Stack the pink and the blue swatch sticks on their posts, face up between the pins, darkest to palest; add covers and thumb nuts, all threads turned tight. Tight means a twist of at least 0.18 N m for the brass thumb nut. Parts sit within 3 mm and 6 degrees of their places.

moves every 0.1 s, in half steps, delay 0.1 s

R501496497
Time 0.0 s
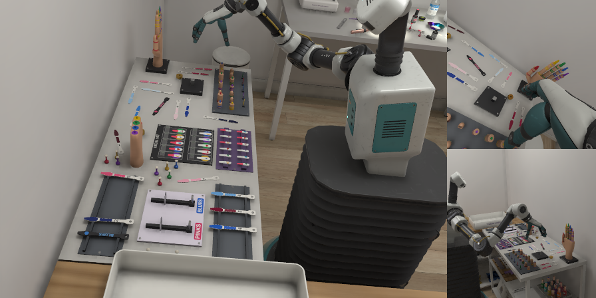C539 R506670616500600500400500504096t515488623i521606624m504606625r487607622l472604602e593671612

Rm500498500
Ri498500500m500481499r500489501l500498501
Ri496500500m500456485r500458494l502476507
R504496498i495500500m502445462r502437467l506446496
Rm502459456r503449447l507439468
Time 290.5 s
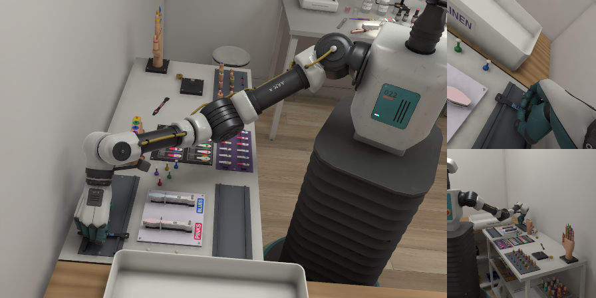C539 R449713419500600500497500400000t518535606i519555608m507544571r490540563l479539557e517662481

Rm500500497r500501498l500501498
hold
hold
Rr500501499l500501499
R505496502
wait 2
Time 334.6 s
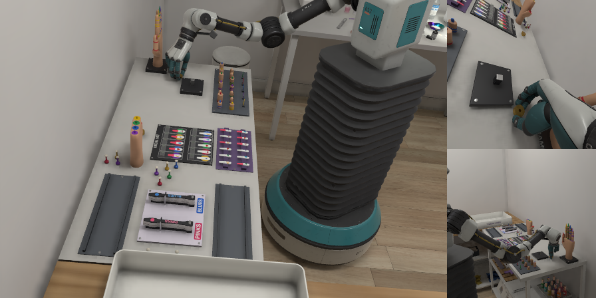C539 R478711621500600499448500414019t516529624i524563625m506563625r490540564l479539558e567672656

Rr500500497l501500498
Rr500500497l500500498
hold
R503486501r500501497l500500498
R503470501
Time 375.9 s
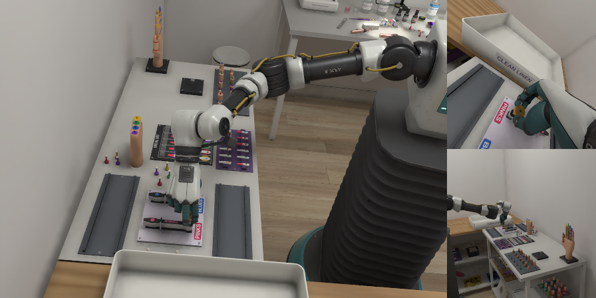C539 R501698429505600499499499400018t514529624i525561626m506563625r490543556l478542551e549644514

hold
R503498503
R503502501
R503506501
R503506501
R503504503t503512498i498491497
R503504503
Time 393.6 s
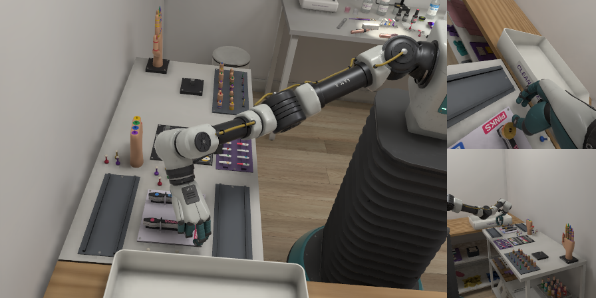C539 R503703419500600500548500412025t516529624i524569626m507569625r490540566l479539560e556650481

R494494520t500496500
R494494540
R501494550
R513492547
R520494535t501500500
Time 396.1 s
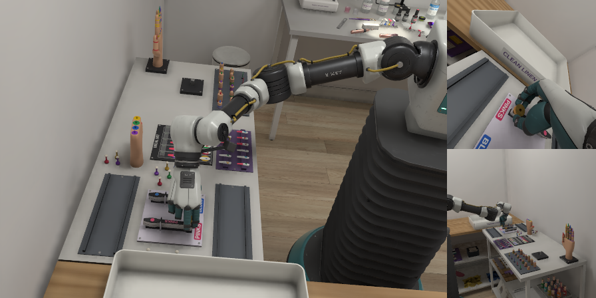C539 R501702429501600501500501400018t515530624i524563625m506564625r490540563l479539557e551648512

R503494501500562500500l500500498
R503494501500542500500r500500497l500500498
Rt501510497i499492497m500495498l500500498
Rr500501497l500501498
Rl500501498
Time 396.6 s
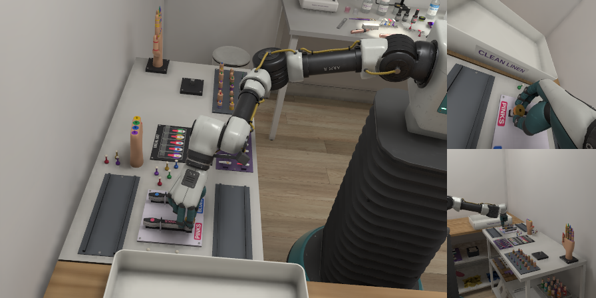C539 R501702429501600501464501407018t515530624i524562626m506564625r490540559l479539554e549641521

Ri498493498
Rt502511497r500501499l500501499
Rt501509498i499494499m500496499
R503494503498496501500t500503499i500497499m500498499
R503494503498494501500t500499500i500501500m500501500r500499500l500499501
R503496503500492500500t500497500i500503500m500503500
R503494503500490500500t500496500i500504500m500504500
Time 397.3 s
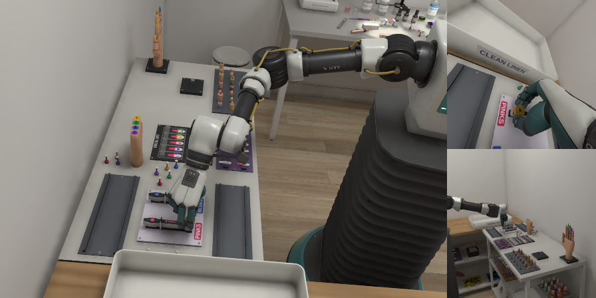C539 R501702429500600500467500406021t515528624i524564626m506565625r490541557l478540552e549640521

hold
Ri500504500m500502500r500500502l501500501
Rm500501500l501499504
Rm500501500r500500505l500499503
Ri499500500l500500502
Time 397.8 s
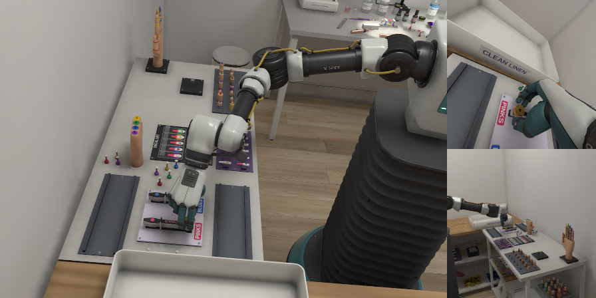C539 R501702429500600500471500404029t515525624i524569626m506568625r491541559l479539555e549641520

R504496500l500500502
R503496501500496500500r500500502
R502496504500478500500r500500502
R502496504500456500500l501500502
R503496501500440500500r500500502
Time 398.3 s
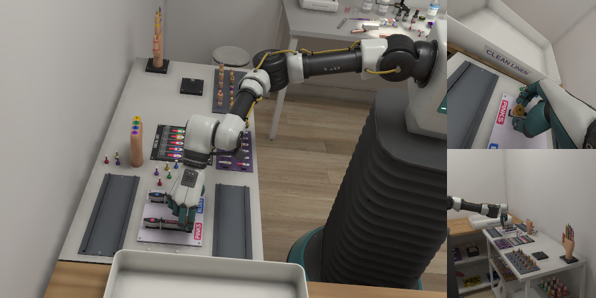C539 R501702429500600500480500402029t515525624i524569626m506569625r491541564l478539557e549642519

R504496500500436500500
R504496500500438500500r500500502l500500501
R503496503501440502500l500500501
R503496503501442502500
R505496502500452500500
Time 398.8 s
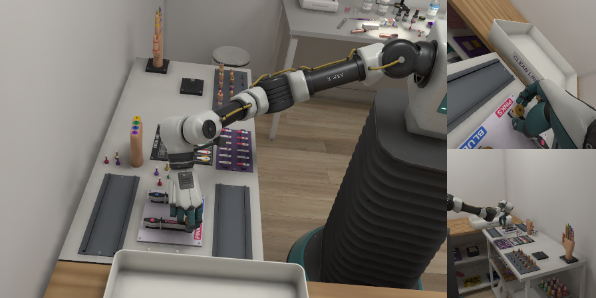C539 R501702429500600500533500406029t515525624i524569626m506569625r491540566l479539559e552651503

R507494501500472500500
hold
hold
hold
R502496504500504500500t500503501i500494500m500495500
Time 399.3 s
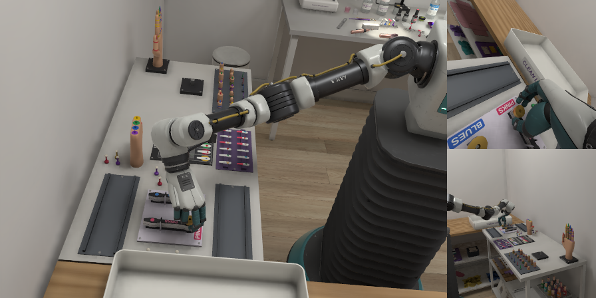C539 R501702429500600500549500413029t515525624i524569626m506569625r491541566l479539560e553650491

R501496502499506503500t500504501
R503496503499506503500t500504500i500494500m500495500
R504494505501510502500t500506500i500493500m500495500
R502496504500528500500t500502499i500497499m500499499
R500496504500550500500t501508498i499495498m500497498r500500499l500500499
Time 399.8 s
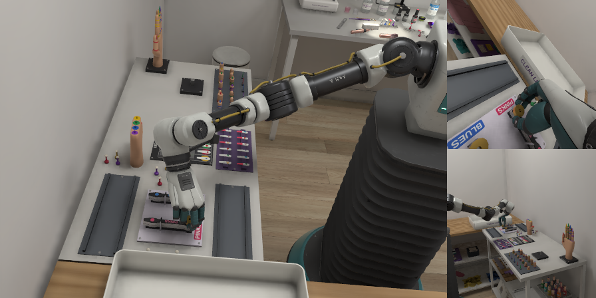C539 R501702429499600500543500410020t514528625i524563627m506564626r491541566l479539560e553651495

R502496505500562500500t502516495i498492497m500494497r499500497l500500497
R502494504498568501500t503519494i498489496m499492497l501500497
R503494503498570501500t503517495i498488496m499491497r500500497
R503494501498568501500t503516495r500500497l501501497
R503494501498564501500
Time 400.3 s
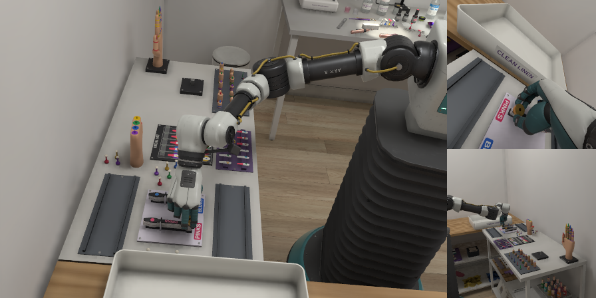C539 R501702429500600501489501401017t513531624i524563626m506564625r490540563l479539557e550645516

R503494501498544501500t505516495r500500497l500500498
R503494501498520501500t507516495r500500497l500500498
hold
Rt509516495m500491496r500501497l500501498
hold
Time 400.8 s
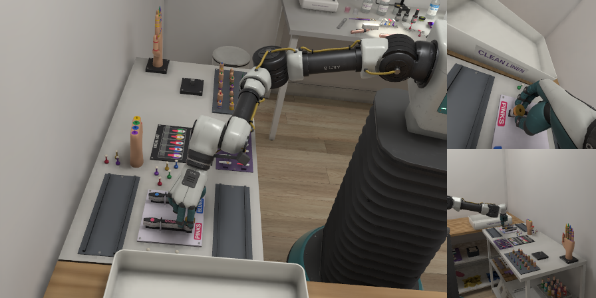C539 R501702429500600500464500407017t510531624i525562625m506563625r490540559l479540553e549640521

Rt506510498i498494498m500495498r500500499
R501494502500496500500t501502500i500499500m500499500r500499501l500499501
R501494502500492500500t500498500i500502500m500502500
R503494503500490500500t500497500i500504500m500504500r500500501
R503496503500492500500t501496500i500506500m500506500r500500502l500500501
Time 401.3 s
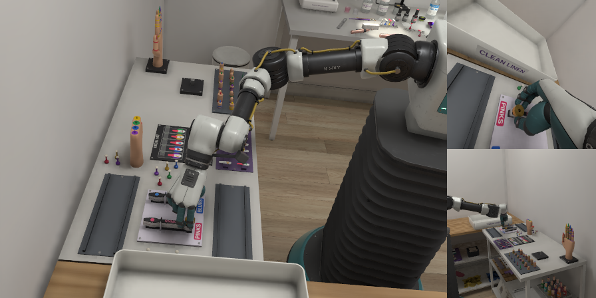C539 R500702429500600500468500405021t510528624i525564626m506564625r490540558l478539553e549641521

Rt503496500i499506499l500500503
Ri499503500r500501504
Rt503499500r500501504
Rm501500500r500500504l501500502
Rr500499503
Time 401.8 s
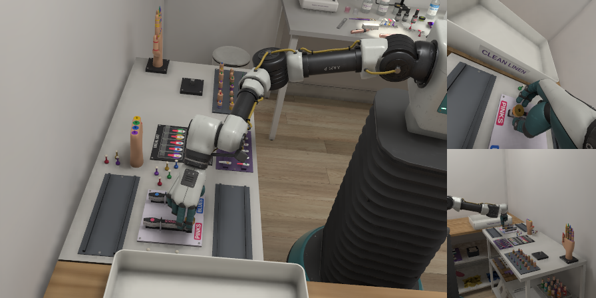C539 R500702429500600500470500404030t513524624i524570625m506570625r490541562l478539556e549641520

Rr500500502l500500502
Rr500500502l500500502
R503498501
Rt501500500l500500502
hold
hold
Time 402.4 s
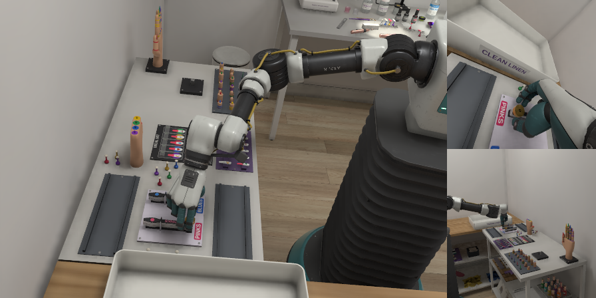C539 R500703429500600500470500404030t514524624i524569626m507569625r490540566l479539559e550642520

R502494504501476502500
R502496504501452502500
R503494501500438500500
R504496500500436500500
R504496500500438500500
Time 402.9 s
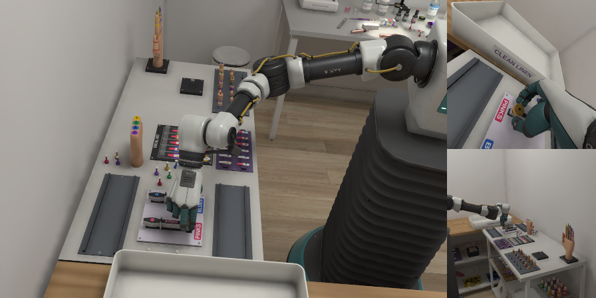C539 R500703429500600500496500400030t515524624i524569626m507569625r490540566l478539560e550646515

R503496503500440500500
R503496503501440502500
R505496502501452502500
R507494501
R506494504500494500500
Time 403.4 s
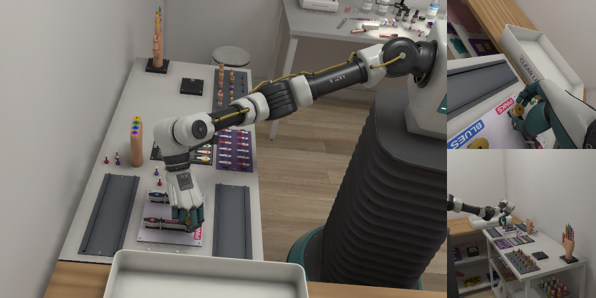C539 R500703429500600499546500411030t515524624i524569626m507569625r490540566l478539560e553651493

hold
hold
R503494503503502501500t500504500i500494500m500495500
R503494503503504501500
R505494502501506502500i500494500m500495500
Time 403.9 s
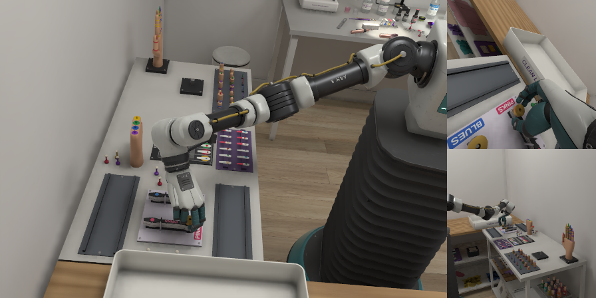C539 R500702429500600500548500412028t515525624i524568626m507568625r490540566l478539560e553650492

R504494505500506500500t500503500i500494500m500495500
R503494503500506500500t500503500i500499499m500495500
R503496503500506500500t500504499i499496499m500497499
Rt501516495i498490496m499493496r500500497l501500498
R502496504498508501500t503525491i497486495m499488494
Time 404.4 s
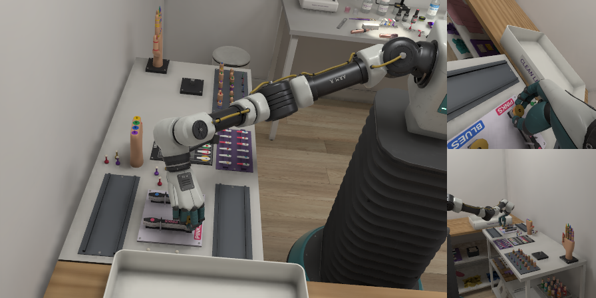C539 R501702429500600501543501410020t515528624i524563626m507563626r490540566l478539560e553651495

R502496504498528501500t502520493i498489496m499490495l501500497
R502494505501550502500t503521493i498487496m500489496r500500497l501500497
R504494505501560502500t504524491i498486495m499488495
R503494503498564501500t506526490i497484495m499485494r499500497l500500498
R503494501498564501500t509527489m499483492r499500497l500500498
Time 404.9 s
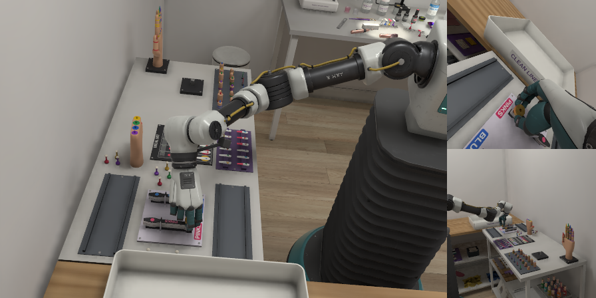C539 R501702429499600501516501401017t511531623i525561625m507564625r491540562l479539556e551649509

R504494500498560501500l500500498
R504494500498546501500t513527490i495485494r500501497l500501498
R506494499500532500500
R506494499500524500500t515528489r500501498l500501498
R504494500500522500500
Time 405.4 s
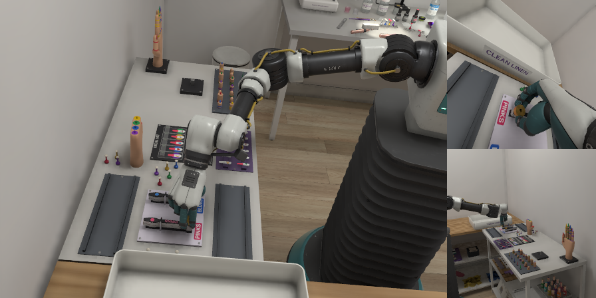C539 R501702429500600501473500404016t509531623i524560625m507564625r490541558l479540553e549641520

R504494500498522501500
R504494500498522501500t515529488r500501499l500501499
hold
R503494501501506502500
Rt507528488i498489496m498483492r500502499
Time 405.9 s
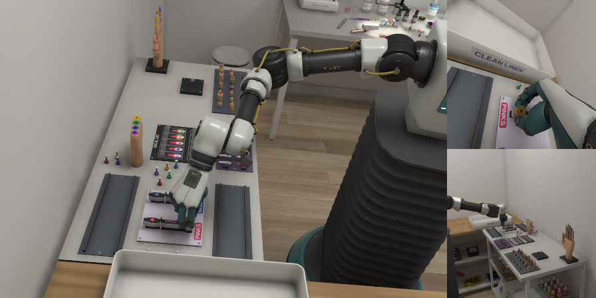C539 R502702428500600500458500409015t517531624i523558625m507564625r490542556l478542551e549641521

Rt493516493i498489496m499484494
Rt493509497i499489496
R499496512500498500500t493506498i499492497m500488495r499500501l500500501
R495496513502496499500t493494502i500501499m499496497r499500503l500500503
R495498513503492501500t491479506i501511501m499506499r500498507l501498506
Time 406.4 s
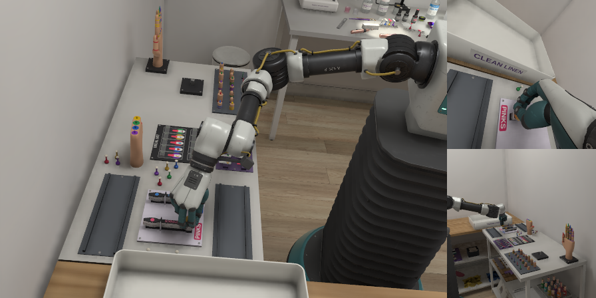C539 R502702427499600499458499409000t526550618i523554624m507560625r490543556l478542551e550641521

R495498513503490501500t490475507i501512501m500509500r500497508l501498507
R495498513503492501500t489471507i501511501m500509500l500499503
R495502513t487468507m500505501r500499503l500500502
Rt485464506r500500502l500500501
Rt483462505m500499500l501499502
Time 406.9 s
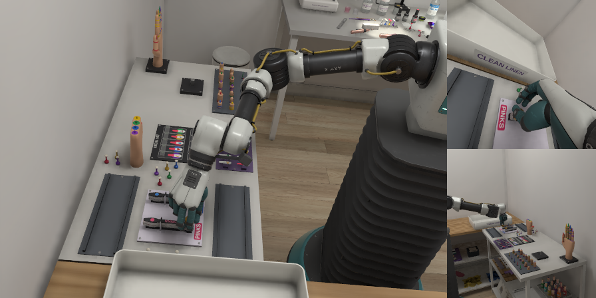C539 R501701427500600499463499407011t527543619i524568625m506570625r490540565l478540558e550641520

Rt482473500m500499500
Rt497503500
Rt504515500
R505494498t507516500
R505494498t504509500
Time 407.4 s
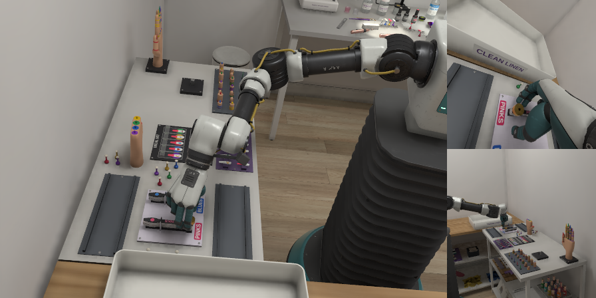C539 R500702429500600501463500407039t511515624i524569625m506569625r490540566l479539560e549641521

R505494498t502504500
hold
hold
R503496501500496500500
R503496503500476500500t500503500i500499500m500499500
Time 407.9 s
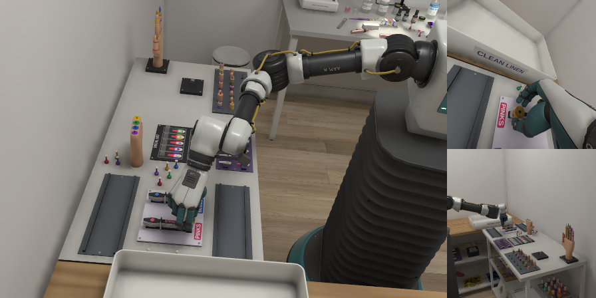C539 R501702428499600501463501407030t515524624i524569625m506569625r490540566l479539560e550643520

R502496504500452500500t501507499i499497500m500496499r500500498l500500498
R502496504500436500500t500502500i500499500m500499500r501500500l501500500
R503496501500430500500t500498500i500501500m500501500r500500501l500500501
R504496500500430500500r500500501l500500501
R504496500500434500500
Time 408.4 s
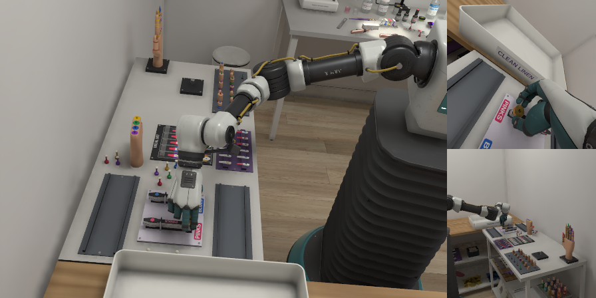C539 R501702429499600501503501400026t516526624i524568625m506568625r490540566l479539559e551648513

R503496501500436500500
R505496502500446500500
R507494501500468500500
hold
Rt500501500
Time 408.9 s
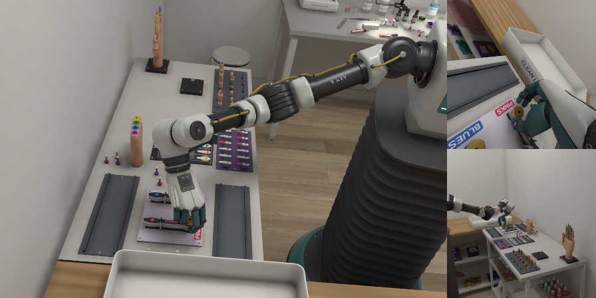C539 R501702428500600500548500413030t515524624i524569625m506569625r490540566l479539560e553651491

R504496505
hold
hold
hold
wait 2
R501496508
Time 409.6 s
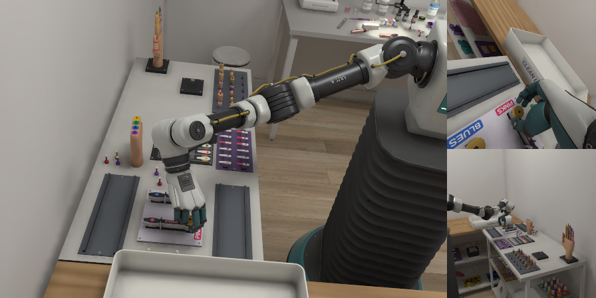C539 R501702428500600500549500413030t515524624i524569625m506569625r490540566l479539560e553651491

hold
hold
R504494505
hold
hold
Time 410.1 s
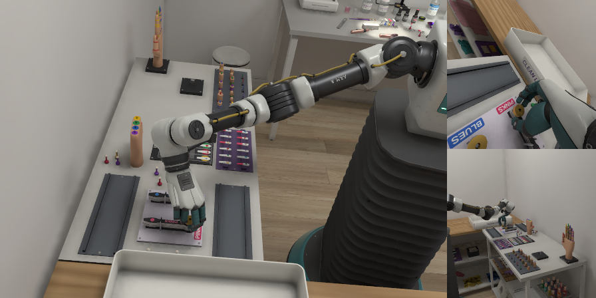C539 R500702429500600500549500413029t515524624i524569625m506569625r490540566l479539560e553650492

R504498500500502500500t500504500i500496500m500496500
R506498499500504500500
R506498499500506500500t500504500i500496500m500495500
R505496502500506500500t500501500i500496500m500495500
R503494503500506500500t500499500i500496500m500495500
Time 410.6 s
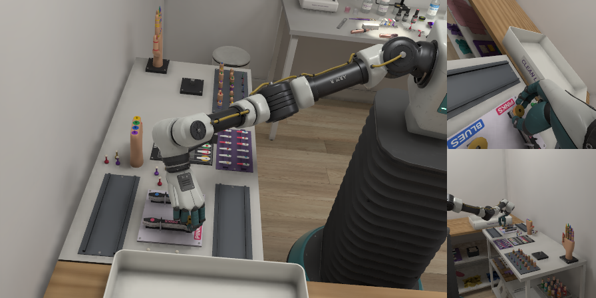C539 R501702429500600500546500411022t515528624i524565625m506564625r490540566l479539560e553651493

R503494503500506500500i500496500m501500500
R503496503500506500500t500506499i500499500m500498499
R503496503500508500500t501518495i499493497m500492496r500500498l500500498
R503496503499528503500t502523492i498490496m499489495r500500497l501500497
R504496505499548503500t502521493r500500497
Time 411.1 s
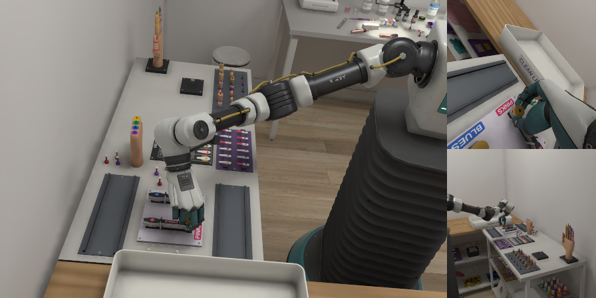C539 R501702429500600501540500408018t515529624i524562625m507562625r490540565l478539558e553651495

R506494504498560501500t503522493i498489497m499489496r500500497l501501497
R505494502500562500500t506524491i498488496m499486494r500500497
R504494500500562500500t509527490i497487496m499483493r500500497l500500498
R504494500500560500500t512529489i497487495m499482492r500500497l500500498
R508494499498548501500m500484493l500500498
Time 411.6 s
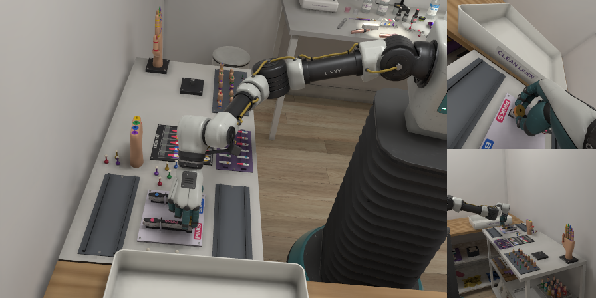C539 R501703429500600501490501401016t508531623i524561625m505562625r490540561l479540555e550646515

R506494499498532501500t513529489r500501497l500501498
R504494500498524501500
R504494500500522500500
R506494499500522500500t513530488m499483492r500501499l500501499
R506494499500520500500
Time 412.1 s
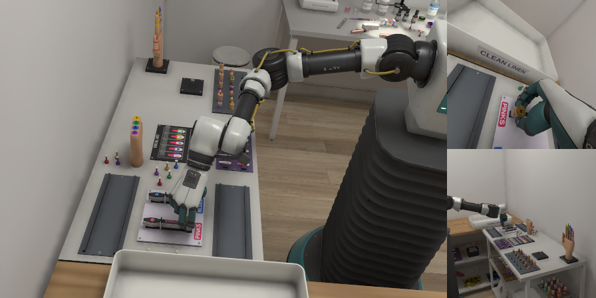C539 R501702429500600501465500406016t509530624i524559624m506563626r490541557l478541552e549641521

R504494500498514501500t515531487i498490496r499501499l500501499
hold
Rt508529488i498492497m499482491r499501499
Rt494518492i498492497m499483492r500502499
Rt493509497
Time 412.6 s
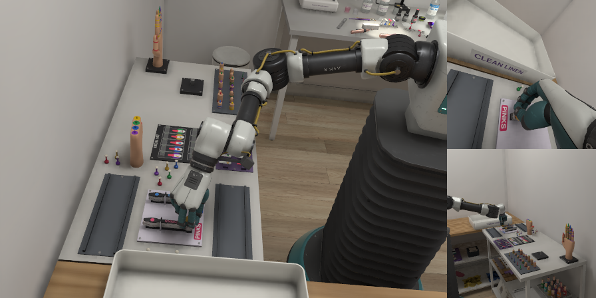C539 R502702427500600499458499409000t525550617i523555623m505560625r490542556l478542551e550642521

R500496511503498501500t495506498i499493497m500487494r500500501
R497496512503494501500t493493503i501500500m501496498r500498503l500500502
R495498513503492501500t491479506i501509501m501506500r500497506l501498504
R495498513503492501500t490475507i501511501m501509500r500498508l501497507
R495498513503494501500t489471507m501510500
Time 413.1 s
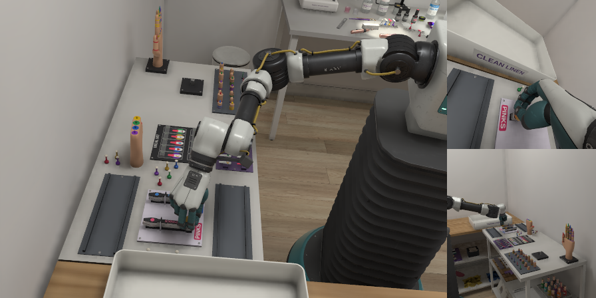C539 R502702427500600499462499408000t525549617i523562625m506563625r490540560l478540554e550642521

Rt487469507m501505501r500500504l500499504
Rt485465506m500501500
Rt483465505r500500501
R498502505500498500500t491487500
Rt502507500
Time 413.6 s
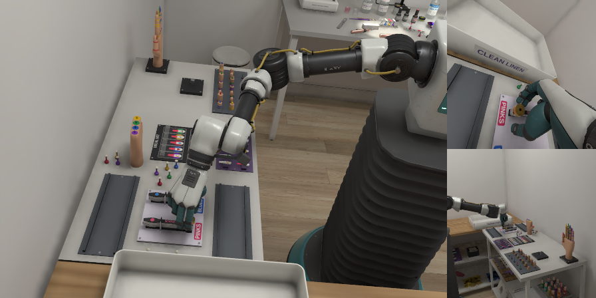C539 R501703429500600500463500407043t510511625i524569625m506569625r490540566l478539559e550642521

Rt505513500
Rt505511500
Rt503506500
hold
R503496501
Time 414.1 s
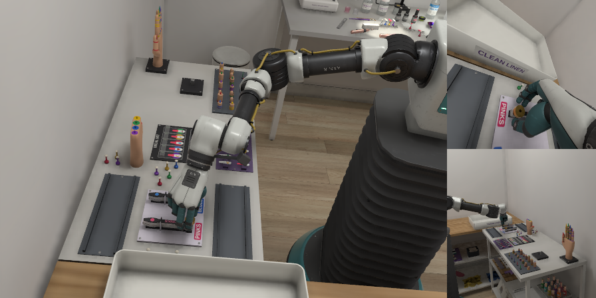C539 R501702429500600500464500407031t515524625i524569625m506569625r490540566l478539559e550642521

hold
R503496501
hold
hold
R502496504500476500500
R502496504500452500500
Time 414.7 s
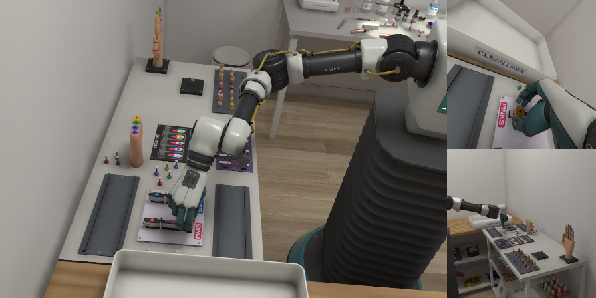C539 R501702429500600501465500406030t515524625i524569625m506569625r490540566l478539559e550642520

R503496501500436500500
R503496501500430500500
R503496501500428500500
R504496500500432500500
R505496502500438500500
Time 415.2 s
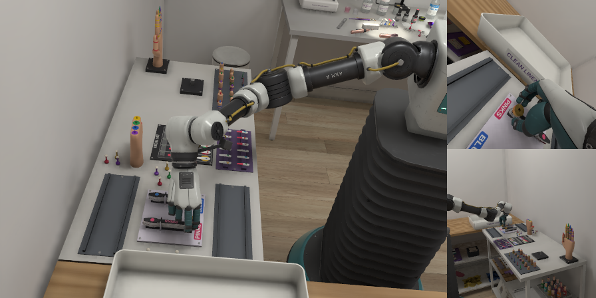C539 R500702429500600500521500402030t515524625i524569625m506569625r490540566l478539559e551650508

R505494502501448502500
R505494502501470502500
hold
hold
hold
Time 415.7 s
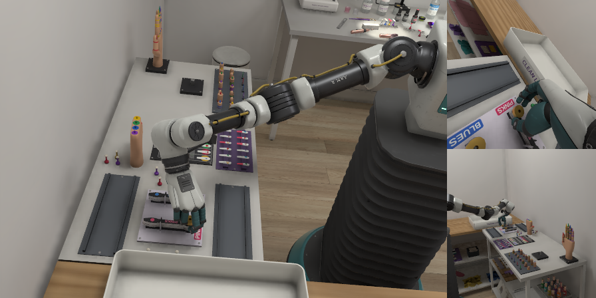C539 R501702428500600500549500413030t515524625i524569625m506569625r490540566l478539559e553650491

hold
hold
R506494504500502500500t500505500i500496500m500496500
R506494504497504499500
R504494505497506499500t500505500i500496500m500495500
R504496505500506500500t500500499i500496500m500495500
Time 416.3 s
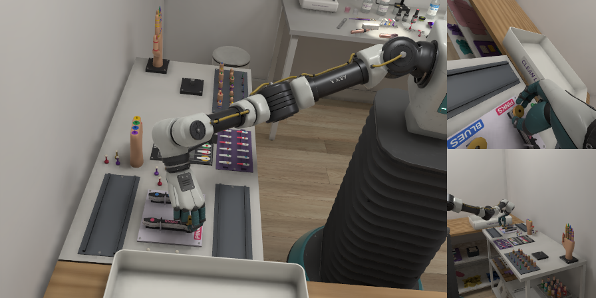C539 R501702429500600500547500412024t515527625i524566625m506566625r490540566l478539559e553651492

R505496502500506500500i500496500m500495500
R505496502500506500500t500499500i500495500m500501500
R503496503500506500500i500495500m500501500
R502496504500508500500t501505499i500498499m500497499
R502496505501528502500t502515496i499494498m500491497r500501498l501501498
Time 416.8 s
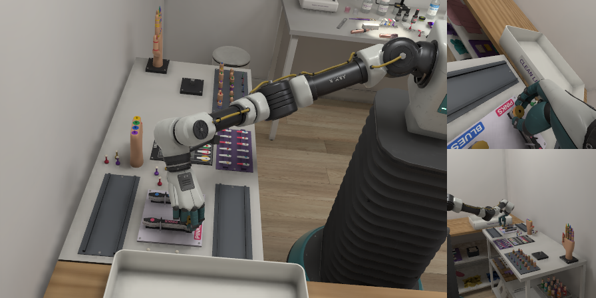C539 R501702429500600500542500409022t515526625i524561626m506564625r490540566l478539559e553651495

R504496505501548502500r500500497
R506494504498560501500t502516495i498492497m499492497r500500497l501501497
R505494502498562501500t504518495i498491497m499489496r500500497
R505494502500564500500t506521493i498490496m499487494r500500497l500500498
R503496501500564500500t506524492i498489496m499485493r500500497l500500498
